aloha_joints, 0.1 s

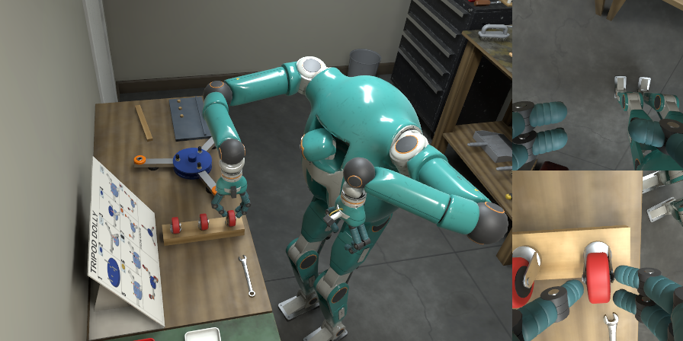R joints 89 34 -69 90 -93 92 95, 456 -18 95, 0 1 -100, -94 35 1, 25, tips 0 -21 144, 12 22 146, -12 21 146. L joints 68 94 -38 130 -70 98 -33, 310 306 208, -1 0 -100, 0 -100 0, 46, tips 0 32 129, 12 -31 130, -12 -31 130. Torso joints 484. Base. Camera 1003 880 1187, -43 -62 -66, -84 54 5
[1.181, 1.634, -0.660, 2.271, -1.217, 1.707, -0.572, 0.36, 0.000, 0.032, 0.129, 0.012, -0.031, 0.130, -0.012, -0.031, 0.130, 1.556, 0.591, -1.196, 1.575, -1.625, 1.604, 1.650, 0.20, 0.000, -0.021, 0.144, 0.012, 0.022, 0.146, -0.012, 0.021, 0.146, 0.484, 0.000, 0.000, 0.000]

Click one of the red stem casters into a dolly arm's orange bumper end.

[1.181, 1.634, -0.660, 2.271, -1.218, 1.707, -0.572, 0.36, 0.000, 0.032, 0.130, 0.012, -0.031, 0.130, -0.012, -0.031, 0.130, 1.546, 0.589, -1.203, 1.575, -1.636, 1.593, 1.649, 0.24, 0.000, -0.024, 0.145, 0.012, 0.023, 0.147, -0.012, 0.023, 0.147, 0.484, 0.000, 0.000, 0.000]
